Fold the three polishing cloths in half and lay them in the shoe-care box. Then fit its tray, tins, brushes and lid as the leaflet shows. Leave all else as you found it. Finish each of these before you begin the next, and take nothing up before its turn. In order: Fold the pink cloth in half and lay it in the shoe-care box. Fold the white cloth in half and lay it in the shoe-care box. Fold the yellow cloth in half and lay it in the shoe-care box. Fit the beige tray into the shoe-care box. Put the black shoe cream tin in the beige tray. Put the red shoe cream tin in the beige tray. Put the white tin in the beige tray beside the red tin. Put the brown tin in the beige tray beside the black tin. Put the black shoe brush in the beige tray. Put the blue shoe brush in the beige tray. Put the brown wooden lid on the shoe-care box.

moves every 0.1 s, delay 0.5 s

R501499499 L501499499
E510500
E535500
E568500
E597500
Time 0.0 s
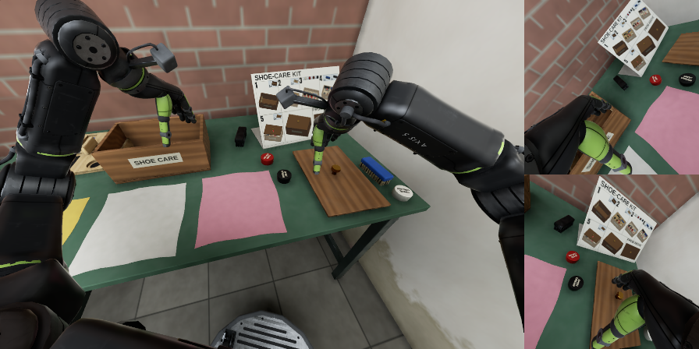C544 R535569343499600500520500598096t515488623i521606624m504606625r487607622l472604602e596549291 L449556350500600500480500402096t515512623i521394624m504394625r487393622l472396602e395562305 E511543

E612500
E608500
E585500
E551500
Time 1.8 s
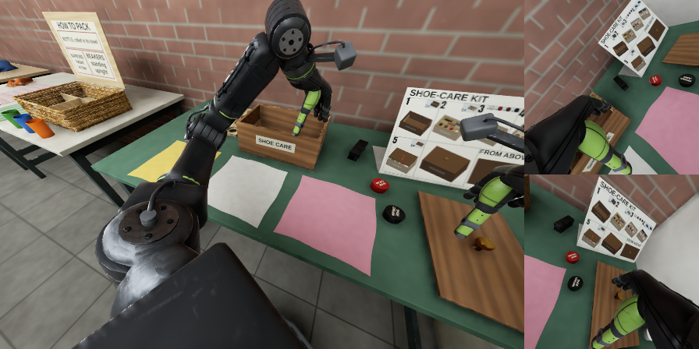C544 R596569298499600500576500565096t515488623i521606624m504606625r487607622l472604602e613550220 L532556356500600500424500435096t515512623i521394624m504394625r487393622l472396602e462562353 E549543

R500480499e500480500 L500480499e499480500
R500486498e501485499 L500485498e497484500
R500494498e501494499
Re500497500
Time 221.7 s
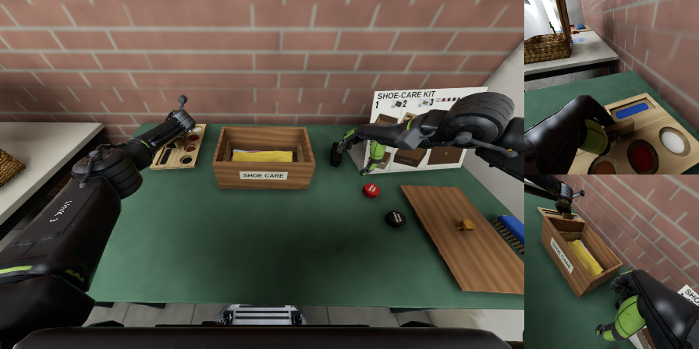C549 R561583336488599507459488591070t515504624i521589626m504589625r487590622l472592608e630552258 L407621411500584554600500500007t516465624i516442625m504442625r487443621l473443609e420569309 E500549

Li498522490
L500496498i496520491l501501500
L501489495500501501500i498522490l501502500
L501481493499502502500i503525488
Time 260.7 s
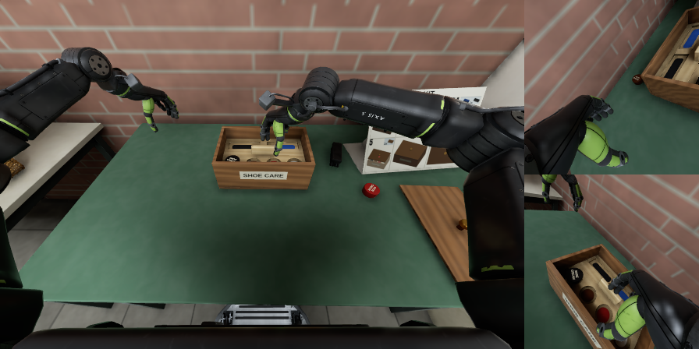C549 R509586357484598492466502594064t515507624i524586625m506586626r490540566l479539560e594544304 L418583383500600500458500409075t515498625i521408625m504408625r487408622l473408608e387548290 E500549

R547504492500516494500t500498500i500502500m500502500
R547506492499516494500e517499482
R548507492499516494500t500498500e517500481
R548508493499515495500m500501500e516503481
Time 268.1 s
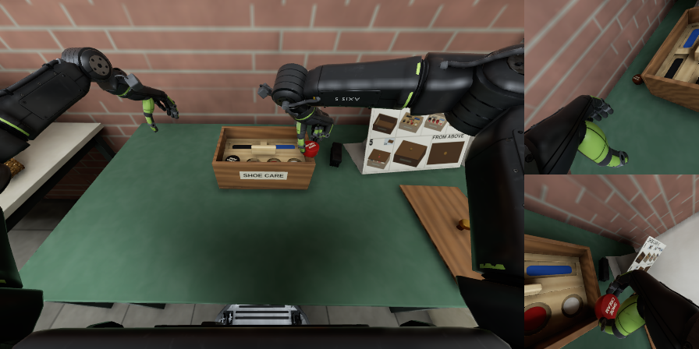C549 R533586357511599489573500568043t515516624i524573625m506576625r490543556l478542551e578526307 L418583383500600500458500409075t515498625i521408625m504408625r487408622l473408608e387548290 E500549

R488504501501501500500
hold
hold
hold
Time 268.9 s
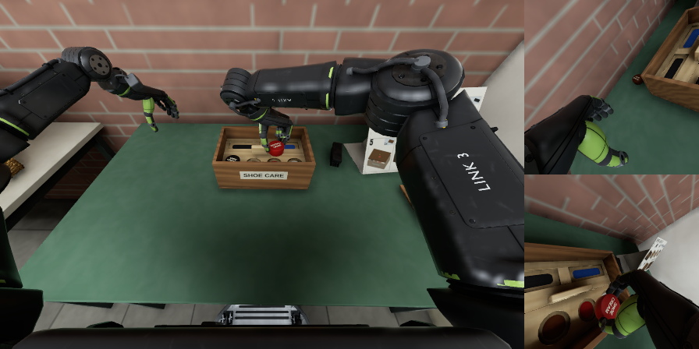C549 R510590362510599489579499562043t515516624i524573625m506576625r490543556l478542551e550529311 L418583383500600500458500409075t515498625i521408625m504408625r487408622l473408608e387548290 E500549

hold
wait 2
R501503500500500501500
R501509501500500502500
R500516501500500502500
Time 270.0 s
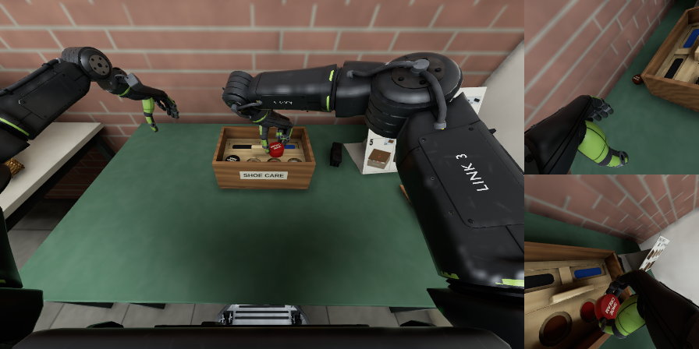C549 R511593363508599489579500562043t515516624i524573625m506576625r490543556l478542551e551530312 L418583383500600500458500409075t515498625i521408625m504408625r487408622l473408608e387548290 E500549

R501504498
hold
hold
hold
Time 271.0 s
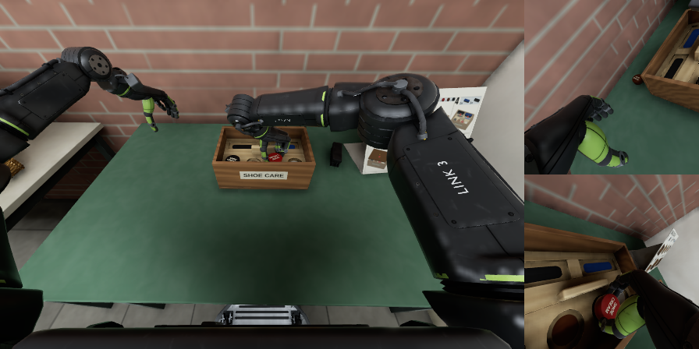C549 R510604363506599490579501562043t515516624i524573625m506576625r490543556l478542551e551537313 L418583383500600500458500409075t515498625i521408625m504408625r487408622l473408608e387548290 E500549

R501502499
hold
hold
Rt501509499i499496500m500496499
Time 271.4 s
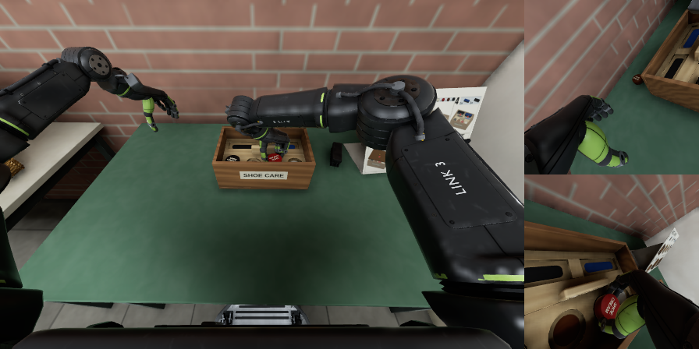C549 R510606363506599490579501562043t515516625i524573625m506576625r490543556l478542551e550537313 L418583383500600500458500409075t515498625i521408625m504408625r487408622l473408608e387548290 E500549

R501499499t500499500i500499500m500499500
Rt500498500i500502500m500502500
Rt500496500i500504500m500504500
Rt500496500i500508500m500506500r500499502l500499501
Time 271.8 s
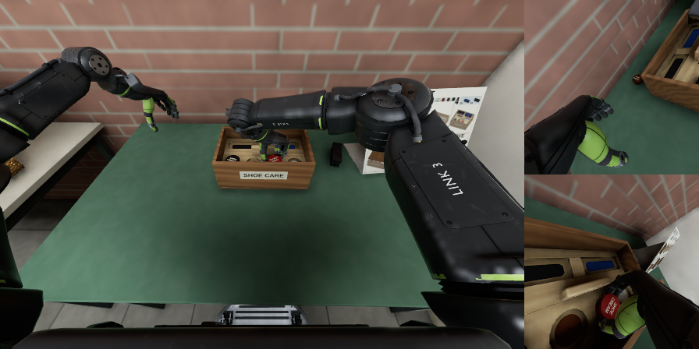C549 R510607363506599490579501562043t515516625i524573625m506576625r490543556l478542551e550538314 L418583383500600500458500409075t515498625i521408625m504408625r487408622l473408608e387548290 E500549

Rt500497500m500504500r500500504l501498505
Rt499500500r500499504l500499503
Rr500497504l501498505
Rt500501500r500497504l501499504
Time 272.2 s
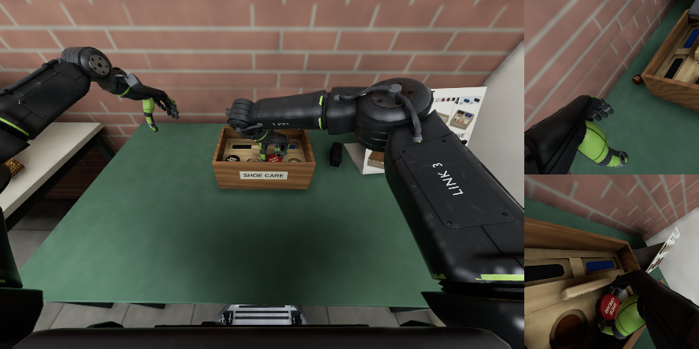C549 R510607363507599490579501562046t515514625i524573625m506576625r490543556l478542551e550538314 L418583383500600500458500409075t515498625i521408625m504408625r487408622l473408608e387548290 E500549

Rr500499504
R501497499r500501503
R501494499r500500502l500500502
R501489499t500503500i499498500m500499500r500500502l500500501
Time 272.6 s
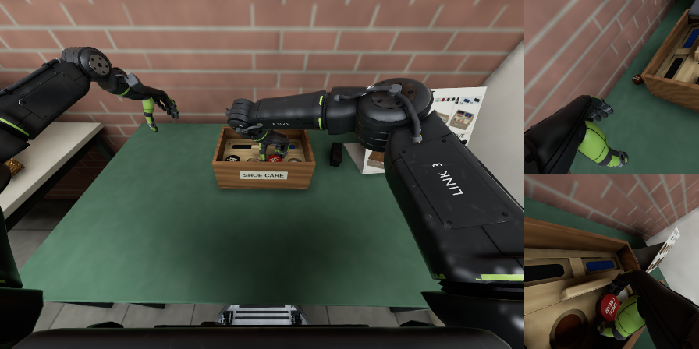C549 R510607363506599490579501562055t515511625i524581625m506582625r490543560l478540554e550538314 L418583383500600500458500409075t515498625i521408625m504408625r487408622l473408608e387548290 E500549

R501483498t500509499i499496500m500496500r500500499l500500499
R501473498t500508500m500497500r500500499
R501460498t500501500i500501500m500500499r500500499l501500500
R509459494t500492500i500506500m500505500r500500501
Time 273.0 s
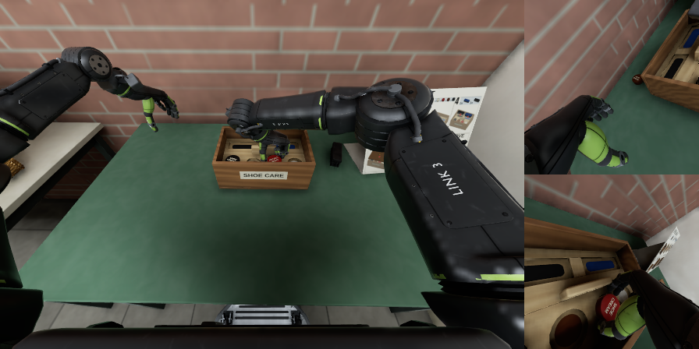C549 R510607363507599490579501562054t515512625i524581625m506582625r490540564l479539558e550538314 L418583383500600500458500409075t515498625i521408625m504408625r487408622l473408608e387548290 E500549

R522471488499501499500t500490500i500507500m500506500r500500502l500500501
R536484484t500492500i500505500m500505501
R543493481498501498500
R547497479498501498500t500497500i500502500m500502500e539486489
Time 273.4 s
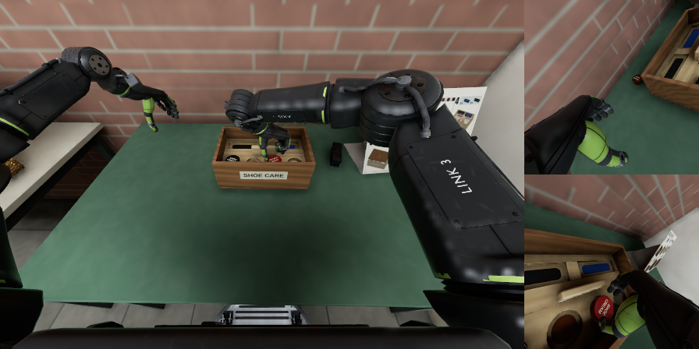C549 R510600363506599490579501562045t515519624i523578625m506579625r490540564l478539558e551534313 L418583383500600500458500409075t515498625i521408625m504408625r487408622l473408608e387548290 E500549

R547499478497501498500e539487487
R547498478498501498500t500498500i500502500m500502500
R547498478498501498500
R547498479497501498500t500498500i500502500m500502500
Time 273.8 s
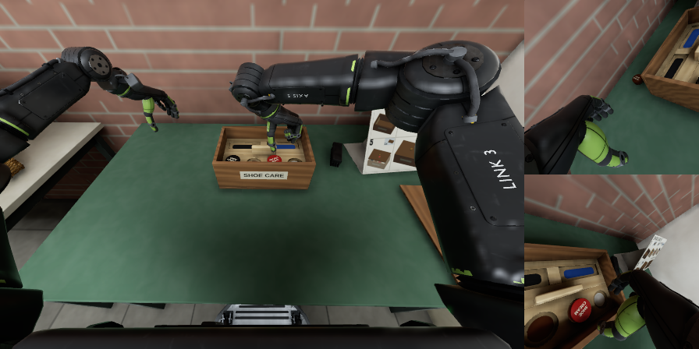C549 R518587359507599489579501561059t515510624i523584625m506584625r490540566l478539559e560526310 L418583383500600500458500409075t515498625i521408625m504408625r487408622l473408608e388548290 E500549

R547498479497501497500m500501500
R547499479m500501500
R547499478498501498500t500499500
R547500478498501498500t500499500i500501500m500501500
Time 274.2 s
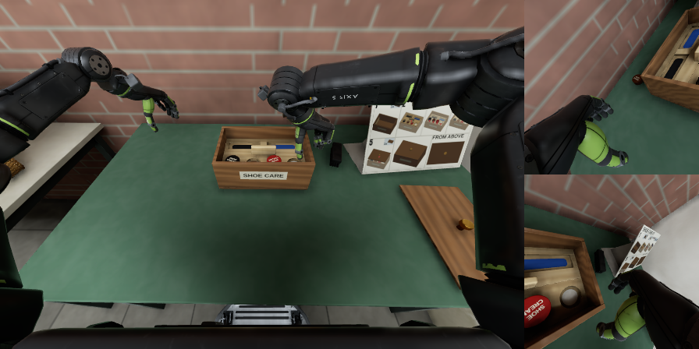C549 R538587350510599486580500560064t515507624i523586625m506586625r490540566l478539559e578521305 L418583383500600500458500409075t515498625i521408625m504408625r487408622l473408608e387548290 E500549

R547501478498501498500
R547501479498502498500t500499500i500501500m500501500e533507469
R547502478498502498500e531509467
R546502478498502499500t500499500i500501500m500501500e530513465
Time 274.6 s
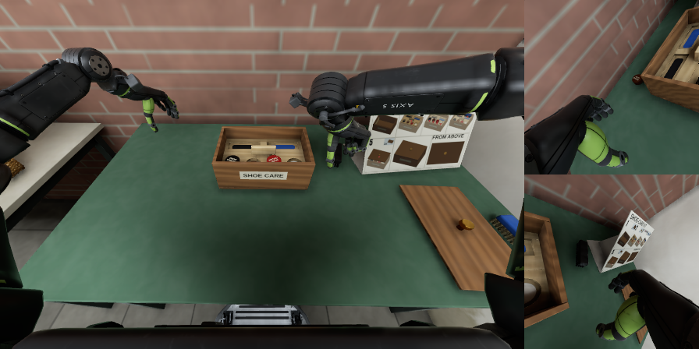C549 R558586341513598483581500559067t515506624i524588625m506588625r490540566l478539559e595521296 L418583383500600500458500409075t515498625i521408625m504408625r487408622l473408608e387548290 E500549

R546503478498502499500
R546504478498502499500
R546504478499502498500
R545505478499503498500t500499500
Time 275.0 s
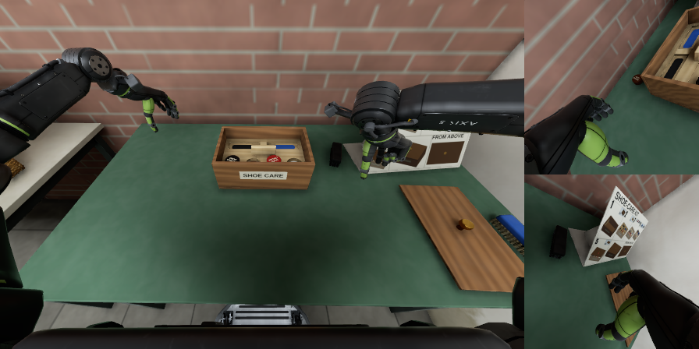C549 R578587332515597480582499558069t515505624i524589625m506589625r490540566l478539559e611524283 L418583383500600500458500409075t515498625i521408625m504408625r487408622l473408608e387548290 E500549

R545505478499503499500
R545504478498502499500
R545504478498502499500
R545504478499503498500i500501500m500501500
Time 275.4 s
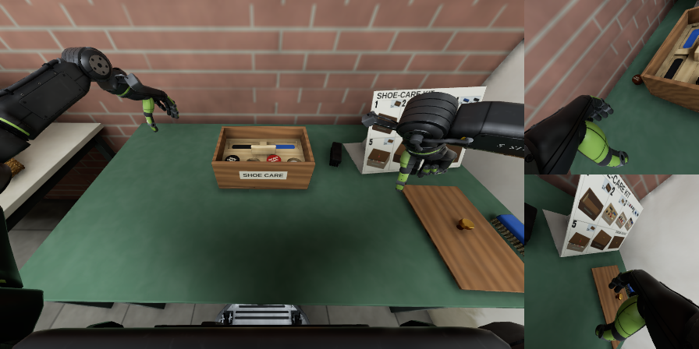C549 R598589322515596477583500556070t515504625i524590625m506590625r490540566l478539559e624531267 L418583383500600500458500409075t515498625i521408625m504408625r487408622l473408608e387548290 E500549

R545504478499503498500e503529465
R545504478498502499500e500523467
R546505478498502499500e498519468
R546505478499502498500t500499500
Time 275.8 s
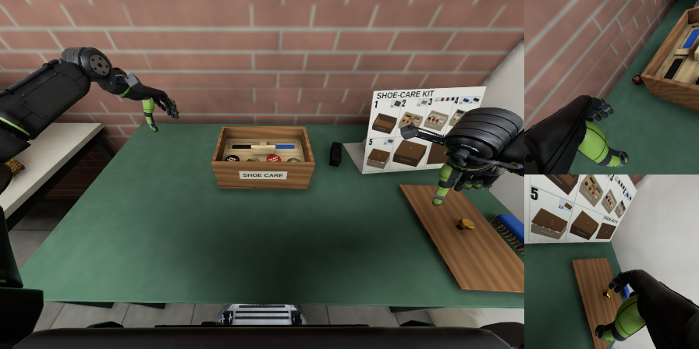C549 R617591313515596475585500553071t515504625i524590625m506590625r490540566l478539559e632545249 L418583383500600500458500409075t515498625i521408625m504408625r487408622l473408608e387548290 E500549

R545503478499502498500
R545504478499503498500
R545504478499503498500e495512483
R544506478499502499500i500501500m500501500e495512485
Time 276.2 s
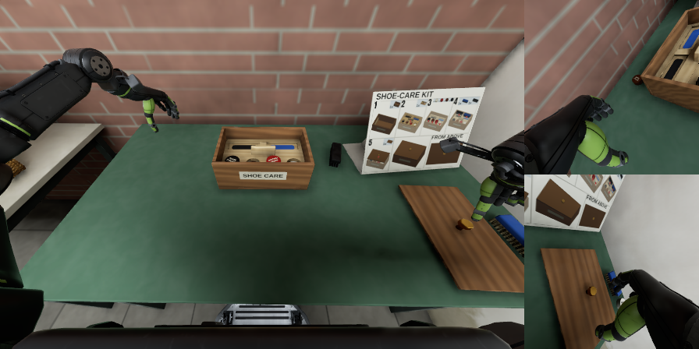C549 R637594304515595472587500550072t515504625i524590625m506590625r490540566l478539559e633558234 L418583383500600500458500409075t515498625i521408625m504408625r487408622l473408608e387548290 E500549

R542509478499501499500e495510486
R541513477e495508486
R539517477500501499500e495507487
R537520477e496506490
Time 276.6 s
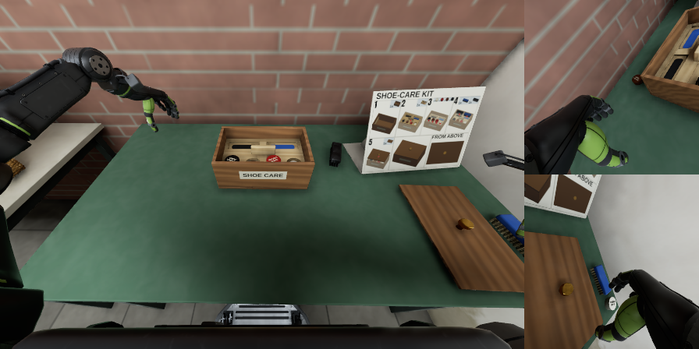C549 R657596295516594470589500546073t515503625i524590625m506590625r490540566l478539559e631564223 L418583383500600500458500409075t515498625i521408625m504408625r487408622l473408608e387548291 E500549

R533520480
R526517484e498497492
R517512488e499494493
R510506493
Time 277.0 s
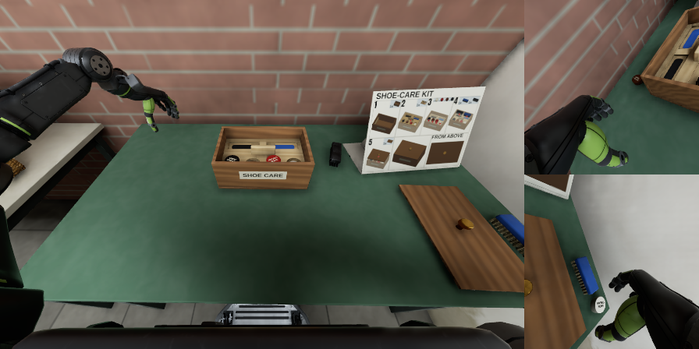C549 R676600285516593468590500544074t515503625i524591625m506591625r490540566l478539559e629569216 L418583383500600500458500409075t515498625i521408625m504408625r487408622l473408608e387548291 E500549

hold
hold
hold
hold
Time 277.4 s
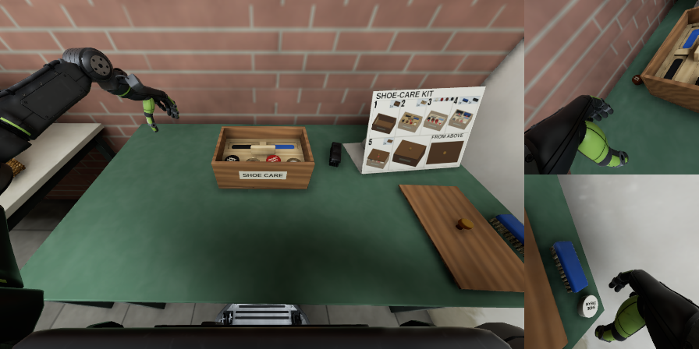C549 R690609276516593467590500543074t515503625i524591625m506591625r490540566l478539559e628569213 L418583383500600500458500409075t515498625i521408625m504408625r487408622l473408608e387548291 E500549

hold
hold
R498499499
R497499500
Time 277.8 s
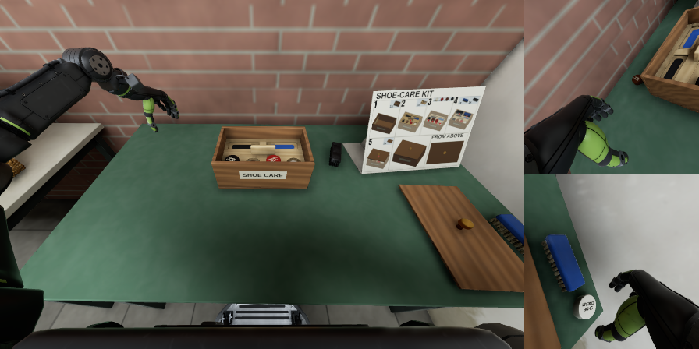C549 R693611274516593468590499544074t515503625i524591625m506591625r490540566l478539559e628568212 L418583383500600500458500409075t515498625i521408625m504408625r487408622l473408608e387548291 E500549

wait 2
R499498499
R499499499t500501500m500499500
R499504499t500500499i500499500
R499510500t500501500i500500499
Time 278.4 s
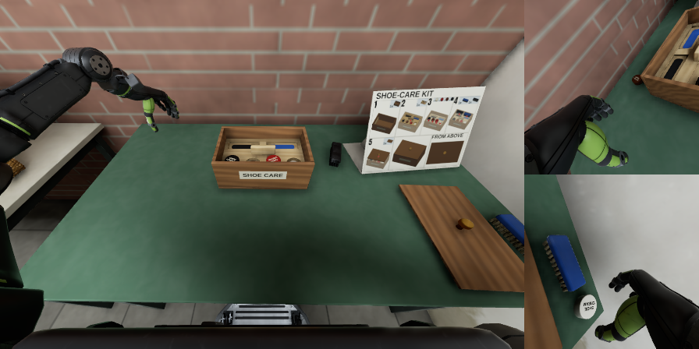C549 R693611275516593468590499544074t515503625i524591625m506591625r490540566l478539559e628568212 L418583383500600500458500409075t515498625i521408625m504408625r487408622l473408608e387548291 E500549

R498517500t500505500i500497500m500497500r500500499
R498521501t500501500i500499500m500499500r501500500e499504500
R498524500t500506500i500497501m500497500r500500499
R498523500t500501500i500499500m500499500r500500501
R498517500t500505500i500497500m500497500r500500499e502493502
R498510500t500498500i500499500m500499500r500500501e502493502
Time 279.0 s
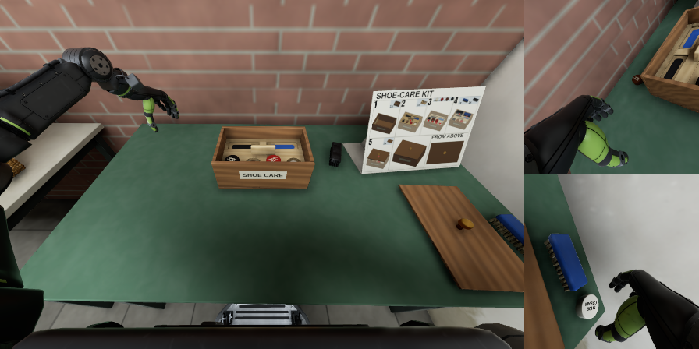C549 R693613275516593468590499543072t515503624i524591625m506591625r490540566l478539559e628568212 L418583383500600500458500409075t515498625i521408625m504408625r487408622l473408608e387548291 E500549

Re501497501
R499500499
Rt500499500
Rt500505500i500496500m500495500
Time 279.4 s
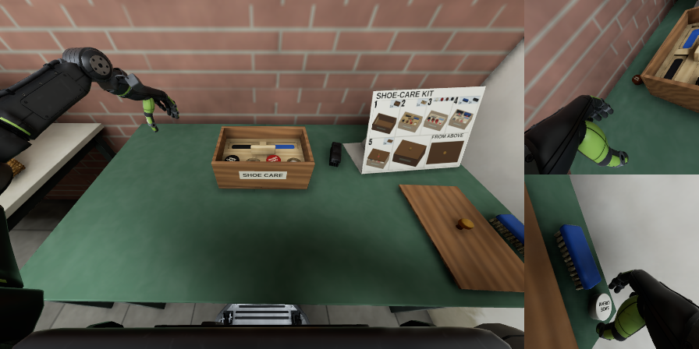C549 R692624275516593467590499543065t515508624i524588626m506588625r490540566l478539559e628569212 L418583383500600500458500409075t515498625i521408625m504408625r487408622l473408608e387548291 E500549

hold
Rt500505500i500496500m500495500
R499498500t500505500i500496500m500495500
Rt500504500i500495500m500495500
Rt500504500i500495500m500495500
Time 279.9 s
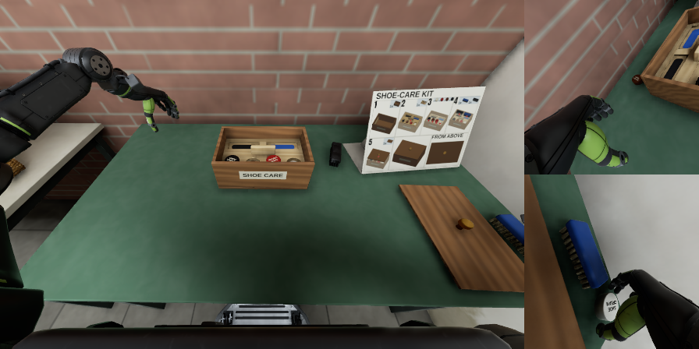C549 R692627275516593468590499543066t515506624i524587626m506587625r490540566l478539559e628567213 L418583383500600500458500409075t515498625i521408625m504408625r487408622l473408608e387548291 E500549

Rt500504500i500495500m500495500
Rt500504500i500495500m500501500
Rt500499500i500494500m500501500
Ri500498500
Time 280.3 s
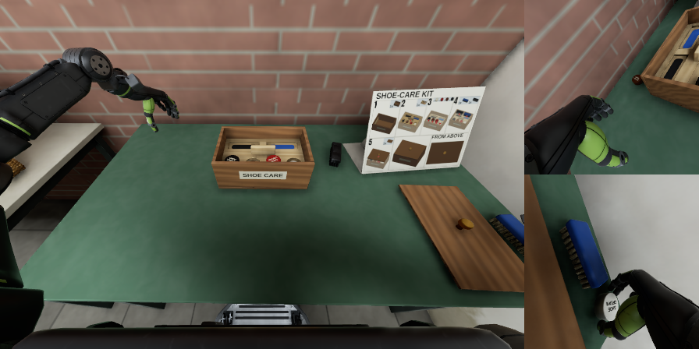C549 R692627275516593468590499543055t515512624i524582626m506581625r490540566l478539559e628567213 L418583383500600500458500409075t515498625i521408625m504408625r487408622l473408608e387548291 E500549

Rt500506499i500497499m500495499r500500499
Rt501515498i499495499m500492498r500500497l501500498
Rt501520497i499492499m500490498
R499497499t501518497m500492498r500500497l501500497
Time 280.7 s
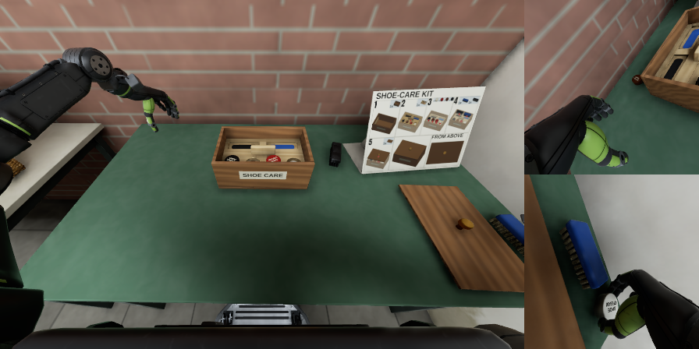C549 R692627275516593468590499543046t515515624i524576626m506577626r490540566l478539559e628567213 L418583383500600500458500409075t515498625i521408625m504408625r487408622l473408608e387548291 E500549

R498487499t501518497i499491499m500491498r500500497
R497475500i499491498m500490498r500500497l500500498
R494462500r500500497l500500498
R490455502500499500500r500500497l500501498e499500497
R480461508
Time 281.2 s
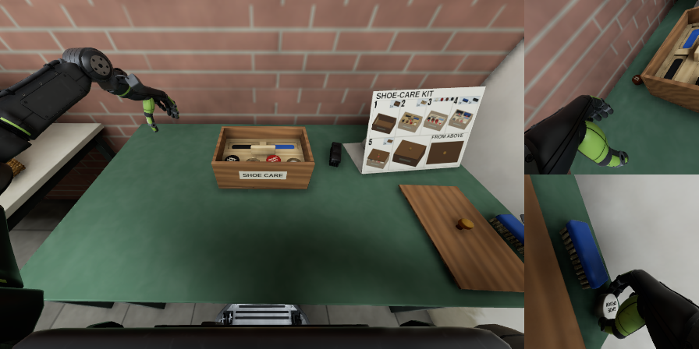C549 R692627275516593468590499543043t515517624i524574626m506576625r490540564l479539558e628567213 L418583383500600500458500409075t515498625i521408625m504408625r487408622l473408608e387548291 E500549

R470472514500499500500r500501497l500501498
R462480520500498500500
R457483522500497500500e504496511
R455485523r499501499l500501498e505496515
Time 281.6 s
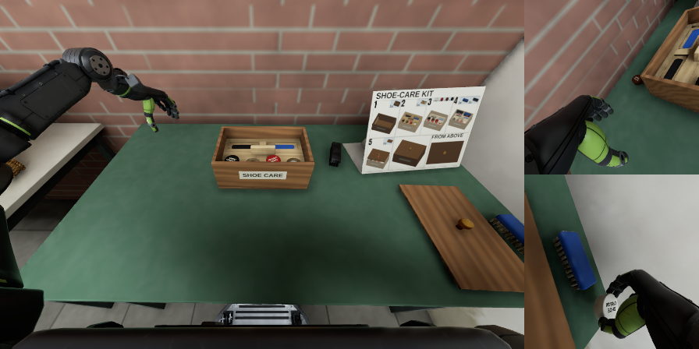C549 R690615275517593468590499544043t515517624i524574625m506576626r490540560l479540555e628566211 L418583383500600500458500409075t515498625i521408625m504408625r487408622l473408608e387548291 E500549

R455485523500498500500e506494519
R455487523499497501500e506493520
R454488523499497501500r500501499e506492524
R455489524500497500500
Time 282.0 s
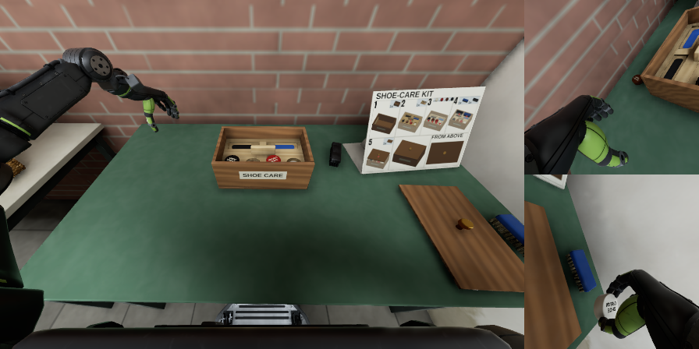C549 R677604282518593469589499546043t515517624i524574625m506575626r491541557l479541553e628565212 L418583383500600500458500409075t515498625i521408625m504408625r487408622l473408608e387548291 E500549

R455491523500497500500
R454491522500496501500
R454492522500496501500
R454493523500496500500
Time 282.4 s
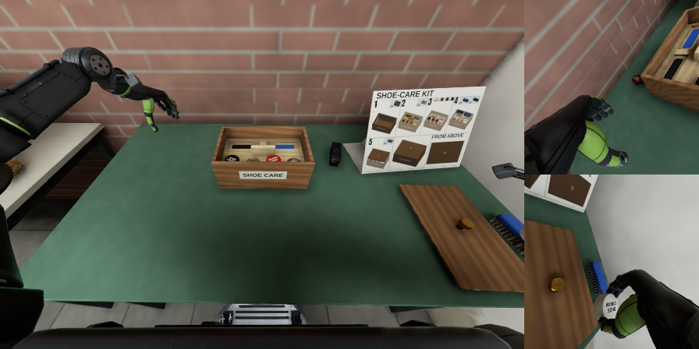C549 R658598293519593469587499550043t515517624i524574625m506575626r490542557l478542551e631563218 L418583383500600500458500409075t515498625i521408625m504408625r487408622l473408608e387548291 E500549

R454493523500496500500
R454493522500496501500
R454493522500496501500
R454492523500496500500
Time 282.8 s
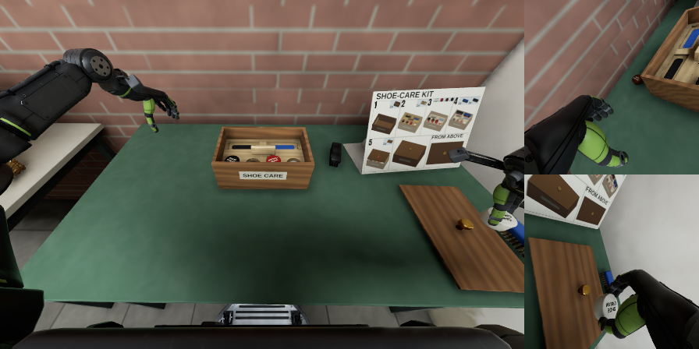C549 R639595303521593470584499554043t515517624i524574625m506575626r490542556l478542551e633558230 L418583383500600500458500409075t515498625i521408625m504408625r487408622l473408608e387548291 E500549

R455492523500496500500e484479547
R455493522500496500500e481479545
R455493522500496501500e476474543
R454493522500496501500e471468541
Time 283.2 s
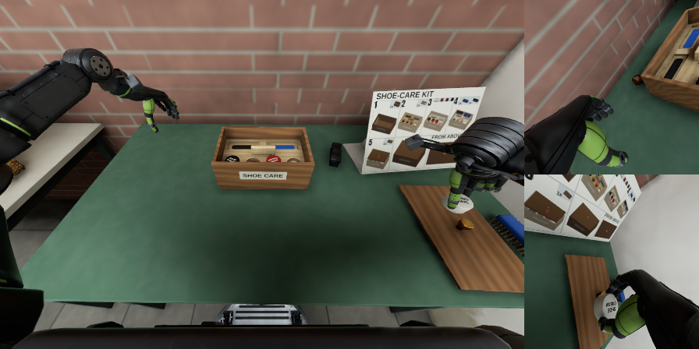C549 R619592313522593471581499559043t515517624i524574625m506575626r490542556l478542551e633550247 L418583383500600500458500409075t515498625i521408625m504408625r487408622l473408608e387548290 E500549

R455492523500496500500e467464538
R455493523500496500500e464471537
R455494522501497500500e460474534
R455496523501497500500e460480531
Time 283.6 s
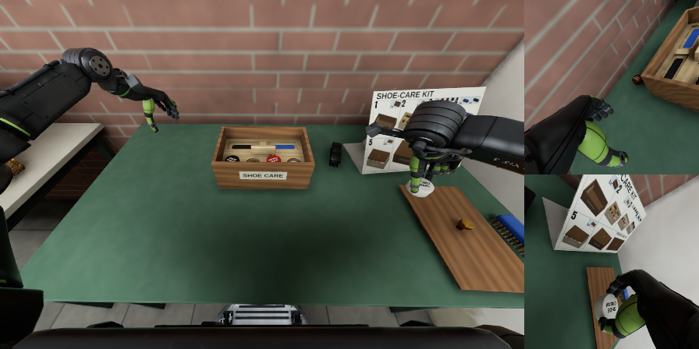C549 R600590323524593472577499564043t515517624i524574625m506575626r490542556l478542551e626541266 L418583383500600500458500409075t515498625i521408625m504408625r487408622l473408608e387548290 E500549

R456496523500496501500
R456497523500496501500
R456498524501496500500
R455499523500496500500e455495523
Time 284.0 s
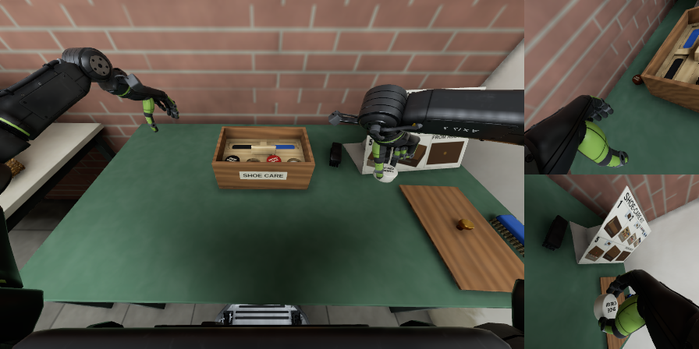C549 R580587334526593473573499568043t515517624i524574625m506575626r490542556l478542551e613528283 L418583383500600500458500409075t515498625i521408625m504408625r487408622l473408608e387548290 E500549

R455499523500496501500e452491518
R456498523501497501500
R457499523501497500500
R461505521501497500500
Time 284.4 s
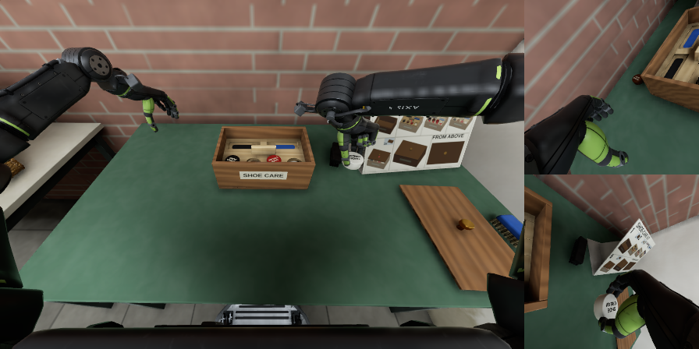C549 R561586344527593475570499572043t515517624i524573625m506575626r490542556l478542551e596522296 L418583383500600500458500409075t515498625i521408625m504408625r487408622l473408608e387548290 E500549

R467510517501497500500
R477510511
R485508507500499501500
R493504503
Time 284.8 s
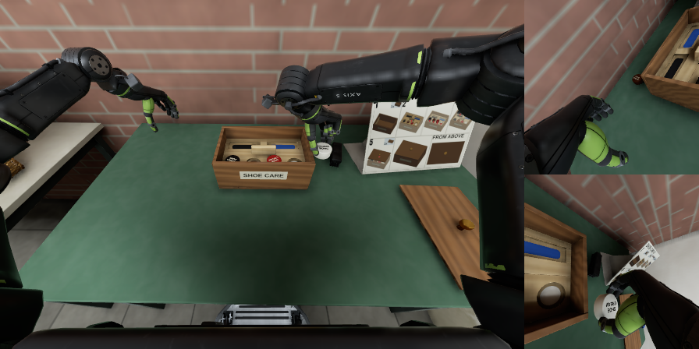C549 R542585355528593476566500575043t515517624i524573625m506575626r490542556l478542551e576520305 L418583383500600500458500409075t515498625i521408625m504408625r487408622l473408608e387548290 E500549

hold
hold
hold
hold
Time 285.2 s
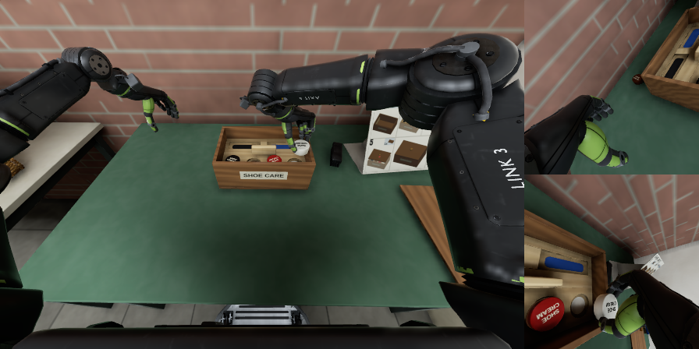C549 R529589362529593477563499577043t515517624i524573625m506575626r490542556l478542551e561525310 L418583383500600500458500409075t515498625i521408625m504408625r487408622l473408608e387548290 E500549

R502499499
R504499498
hold
hold
hold
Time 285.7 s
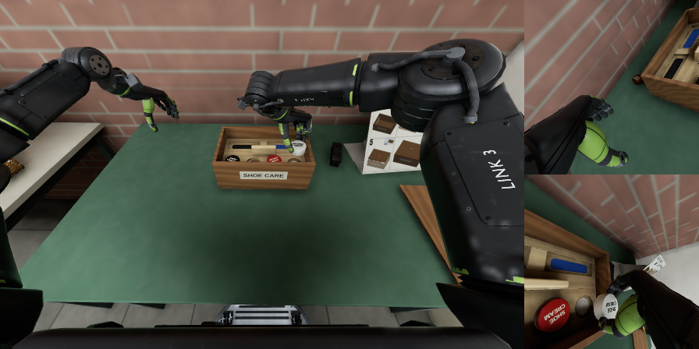C549 R527590363528593477563500578043t515517624i524573625m506575626r490542556l478542551e559526310 L418583383500600500458500409075t515498625i521408625m504408625r487408622l473408608e387548290 E500549

R500504499
R500509499
R500515499500500501500
R500519500
